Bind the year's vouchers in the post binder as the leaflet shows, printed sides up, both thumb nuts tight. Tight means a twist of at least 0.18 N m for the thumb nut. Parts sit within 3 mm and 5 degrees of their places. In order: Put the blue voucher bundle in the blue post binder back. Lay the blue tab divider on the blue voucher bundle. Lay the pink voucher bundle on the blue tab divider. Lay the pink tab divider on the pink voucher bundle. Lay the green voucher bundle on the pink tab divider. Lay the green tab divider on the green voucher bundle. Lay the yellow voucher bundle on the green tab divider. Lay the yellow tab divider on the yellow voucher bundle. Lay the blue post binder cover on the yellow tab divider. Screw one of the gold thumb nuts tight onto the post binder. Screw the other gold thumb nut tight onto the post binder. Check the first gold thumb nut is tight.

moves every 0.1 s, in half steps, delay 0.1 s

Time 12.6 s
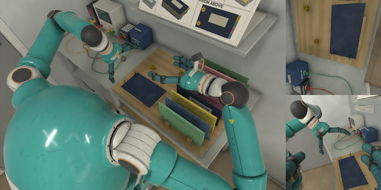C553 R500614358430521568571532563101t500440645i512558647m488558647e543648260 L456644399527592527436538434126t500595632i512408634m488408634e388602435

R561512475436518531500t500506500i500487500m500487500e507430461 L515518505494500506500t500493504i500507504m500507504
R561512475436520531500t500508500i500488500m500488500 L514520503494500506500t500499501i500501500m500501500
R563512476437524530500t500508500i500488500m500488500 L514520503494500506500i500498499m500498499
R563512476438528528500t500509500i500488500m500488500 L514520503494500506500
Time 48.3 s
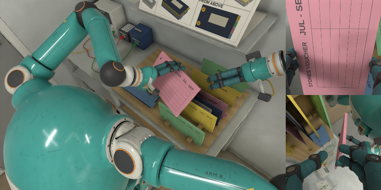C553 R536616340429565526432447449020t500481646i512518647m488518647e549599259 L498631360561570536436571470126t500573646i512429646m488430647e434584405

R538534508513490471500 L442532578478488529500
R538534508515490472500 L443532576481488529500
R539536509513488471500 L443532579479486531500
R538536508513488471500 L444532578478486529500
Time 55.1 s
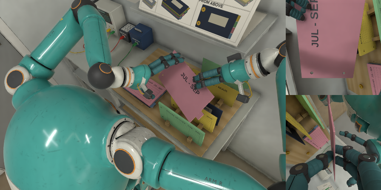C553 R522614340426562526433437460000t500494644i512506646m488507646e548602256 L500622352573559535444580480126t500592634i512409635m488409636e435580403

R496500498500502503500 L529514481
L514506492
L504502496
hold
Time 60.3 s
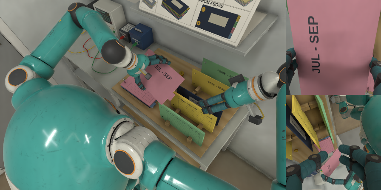C553 R528623325446579529425471440020t500481645i512517646m488518646e544616246 L486639376541587528427550454126t500572646i512427646m488429646e419591421

R499532473512490478500 L452540565481488526500t500491503i500506502m500509503
R496536476513490476500e472530468 L455552560482488525500
R495544480512490478500e467524462 L460564554484488524500t500492503i500505502
R487558493509490483500e470528468 L466576543485490522500t500491503i500506502
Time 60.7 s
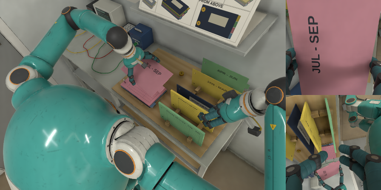C553 R528631320457584533427490432020t500481645i512518646m488518646e539624241 L475649390522596518424528442126t500572646i512427646m488429646e406598429

R477568508506494489500 L474584533487490521500t500489503
R473572521503498494500 L478592526488492517500t500488503i500507502m500510503
R471568525 L481590524490492515500i500508503m500511503
R477552522 L485570517491494511500
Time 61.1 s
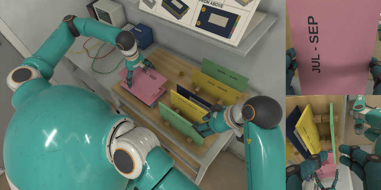C553 R524645321464586535430500429020t500481645i512518646m488518646e534630236 L468667398506599509425510434126t500571646i512427646m488428646e401609432

R484534515500500500500 L491546508496496507500t500490503i500507503
R493516507 L496522504t500491503i500507502m500510503
L499506501500500500500i500506502
L500500500
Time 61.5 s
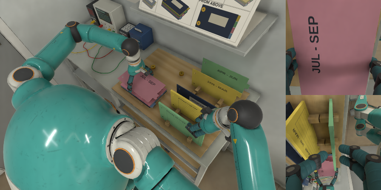C553 R520653325464586535430500429020t500481645i512518646m488518646e533632236 L466678400499600505427503432126t500572646i512427647m488429646e400616432

hold
R499502501t500502500i500498500m500497500
R490514510t500503499m500498499 L503502500494500494500
R480528519499500499500t500502500m500498500 L503504500490500490500
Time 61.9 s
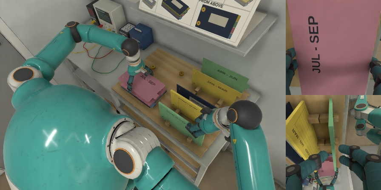C553 R520653325464586535430500429018t500482645i512517646m488517646e533632236 L466678400500600504427503432126t500572646i512427646m488429646e400616433

R480532519t500503499i500498499m500498499 L501508501492498491500
R487528515t500500501i500500501m500499501 L501510501
R491524511t500503499i500497499m500498499 L500512500
R494520508t500499501i500501501m500501501 L499514499
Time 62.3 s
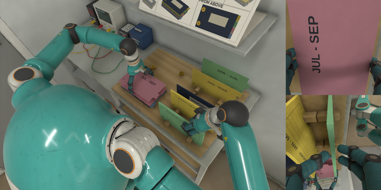C553 R516660329464587535430500429014t500484645i512516646m488515646e534632237 L466680400505600500428503431126t500572646i512427646m488429646e396618433

R496514507i500501500m500501500 L500518500
R496510504i500501501m500501501 L500520500
R497506503 L500522500
L500522500
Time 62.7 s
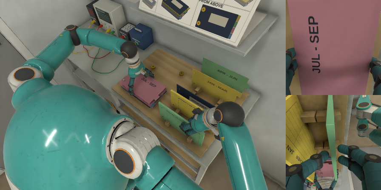C553 R515663330464587535430500429015t500484646i512516647m488516647e534632238 L466684400505600500428503431126t500572646i512427646m488429646e396620433

L500514500
hold
hold
R499502499t500505500i500495500m500495500 L500504500t500493502i500504501m500507502
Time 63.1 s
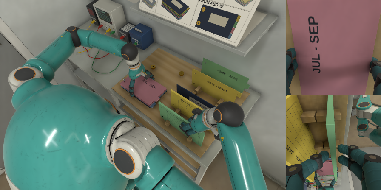C553 R515663330464587535430500429015t500484646i512516647m488516647e535632238 L466686400505600500428503431126t500572646i512427647m488429646e396622433

R499502499501500499500i500494500 L500508500t500498501i500501501m500502501
Rt500506500i500494500m500494500 Lt500501500i500499500m500499500
Rt500506500i500493500m500494500 L500500500t500502500i500498500m500498500
Rt500501499i500498499m500494499 L500482500t500503500i500497499m500497500
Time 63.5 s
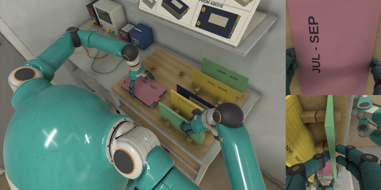C553 R515663330465587535430501429006t500488646i512511648m488511647e534633237 L466687400505600500428503431126t500574646i512426646m488427646e396623433

Rt500512494i500490495m500491496 L500462497501502499500t500504499i500496498m500496499
Rt500523487i500481490m500483491 L503440492504502496500t500511493i500489493m500489493
Rt500532479i500475486m500477486 L506428483507504493500t500515489i500486490m500485490
Rt500531480i500476487m500477487 L511424473512506486500t500513490m500487491
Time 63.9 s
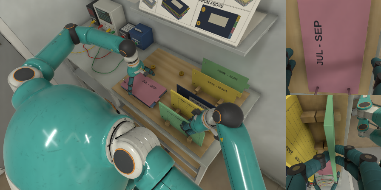C553 R515663330465587535430501429002t500490645i512509646m488509647e534633237 L467678399507600502427506432126t500581642i512419643m488420643e396618433

R500496500t500530481 L514430465513508482500t500508494
R500476500 L515432461516510479500
R500450500 L517436459517510481500
R500422500 L517438459517510481500
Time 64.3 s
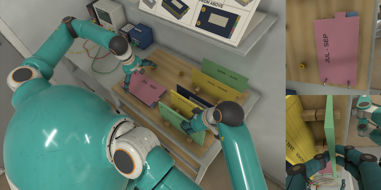C553 R515660330465587535430501429002t500490645i512509646m488509646e535632238 L470662392521597512425524438126t500592634i512410636m488410636e399610433

R500400500 L517436459516510479500
R500392500 L515438461516510479500
R499394501500500503500 L515440461516510479500
R501402504497502508500 L517438459516510479500
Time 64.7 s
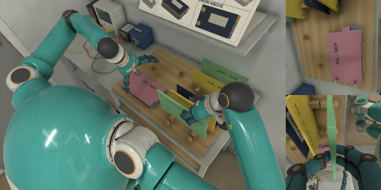C553 R515639330465587535430501429002t500490645i512509646m488509646e540625243 L474648383537590521426543448126t500592634i512410636m488409636e405601430

R503414509494504517500 L517438459518510478500
R507442513488508525500 L518438461518510478500
R510470516485512531500 L516440462517510481500
R509482519485512534500 L517438459519512479500
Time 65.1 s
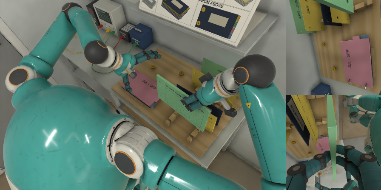C553 R516623332455584531427486433002t500490645i512509646m488509646e545614249 L478635375553580529431560460126t500592634i512410636m488409636e412592426

R509484519486512532500 L517438459518510478500
R509484519485512531500 L518438458516510479500
R511484517484512532500 L524444458516510479500
R511484517485512534500 L538464453515508483500
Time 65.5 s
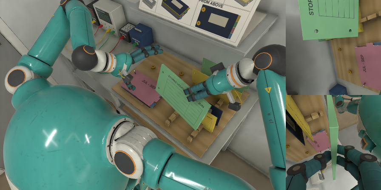C553 R517619335439574527428461442001t500490645i512509646m488509646e547609252 L482621366567566534439575474126t500592634i512410636m488409636e418582419

R510484516486514532500 L552486448510506488500
R508484517485514531500 L559508449504504493500
R508486517485512531500 L561524453
R507488513490508524500 L562532458
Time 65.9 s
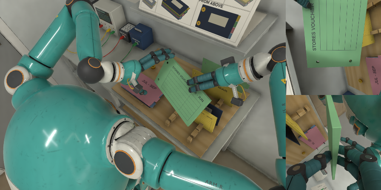C553 R519616339425561526435439455001t500491644i512509646m488509646e548605255 L494619355573559535444581481126t500592634i512410636m488409636e429578408

R504492507494506517500 L560532459
R503496503 L548524466
Rt500528483i500475487m500476487 L530516477
R499498501500500500500 L513506490
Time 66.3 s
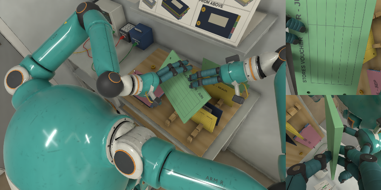C553 R520614341420554526440430460001t500491644i512509647m488509647e548603256 L505625347573559535444581481126t500592634i512410636m488409636e438581398

L503502497
L500500500
hold
L500500500501500499500t500496503i500503503m500504503
L504500504503500497500t500488508i500511508m500512508
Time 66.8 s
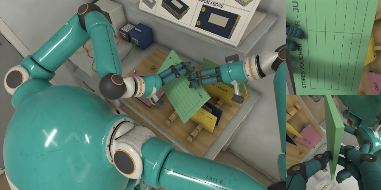C553 R520614341420554526440430460001t500491644i512509647m488509647e548603256 L506626347573559535444581481126t500592634i512410636m488409636e440582397

L507498507504500496500t500488508i500512508m500512508
L507498507504500496500t500489507i500513508m500512507
Lt500490505i500513505m500511505
Rm500475486 Lt500492503i500510503m500510503
